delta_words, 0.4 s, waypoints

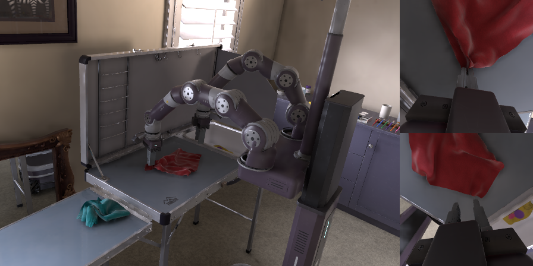R 72 672 1577, 0 100 1, -33 -1 94, 31. L -144 757 1456, 1 100 0, 50 -1 -87, 2. Base. Camera 1580, 4 37 93, 99 -11 0

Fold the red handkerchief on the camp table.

R right 26 near 50 cw 15 L right 0 tipaway 0 open 2
